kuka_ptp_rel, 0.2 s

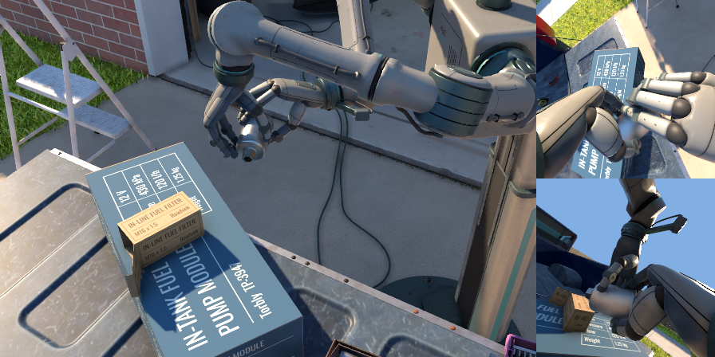R joints 128 -6 64 101 3 93 -74, 547 210 313, 75 29 -59, 63 -5 77, 48, tips 15 15 122, 21 79 123, 4 77 123, -12 73 120, -28 73 107. L joints 124 43 70 74 72 115 148, 562 243 312, -44 21 -87, -81 33 49, 49, tips 15 -15 122, 21 -79 123, 5 -79 123, -12 -73 120, -28 -74 107. Torso joints 781. Camera 571 1088 948, -3 -76 -65, -99 9 -5

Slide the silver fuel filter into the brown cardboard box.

R: GRIP(33.2)
R: SET_thumb({thumb_x 1.0, thumb_y 0.4, thumb_z -0.2})
R: SET_ring({ring_x -0.1, ring_y -1.7, ring_z -0.9})
L: PTP_REL {A1 -0.10, A2 0.12, A3 0.08, A4 0.34, A5 0.05, A6 -0.22, A7 -0.13}
L: GRIP(34.4)
L: SET_thumb({thumb_x -0.9, thumb_y 12.2, thumb_z 3.1})
L: SET_index({index_x 1.1, index_y -8.4, index_z 1.1})
L: SET_middle({middle_x 0.4, middle_y -5.5, middle_z 1.0})
